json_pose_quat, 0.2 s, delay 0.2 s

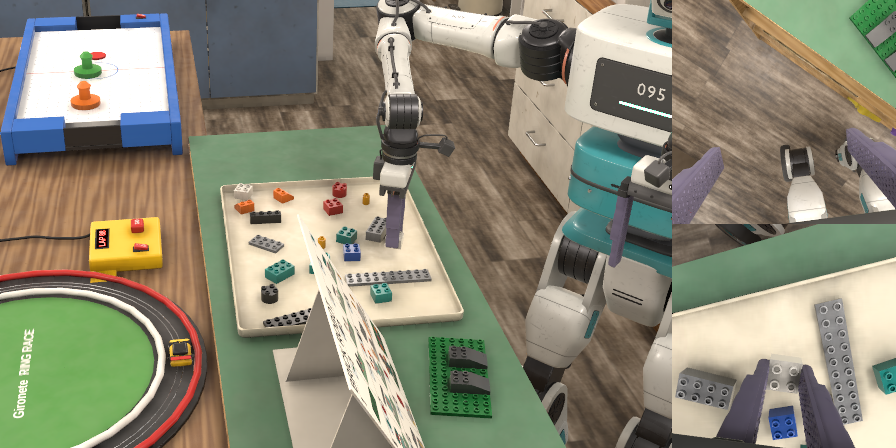R 306 -380 59, 1 0 -100, 91 41 1, 30. L 413 151 253, 0 0 -100, 0 -100 0, 128. Base. Camera 1664 483 1042, -69 -51 -51, -60 80 2
{"right": {"position": [0.306, -0.380, 0.059], "rotation": [0.002, 0.543, 0.840, 0.002], "gripper": 0.030}, "left": {"position": [0.413, 0.151, 0.253], "rotation": [0.000, -1.000, -0.001, -0.001], "gripper": 0.128}, "base": [0.000, 0.000, 0.000]}

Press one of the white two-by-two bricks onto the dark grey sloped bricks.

{"right": {"position": [0.361, -0.313, 0.076], "rotation": [0.002, 0.661, 0.751, 0.001], "gripper": 0.000}, "left": {"position": [0.414, 0.151, 0.253]}}
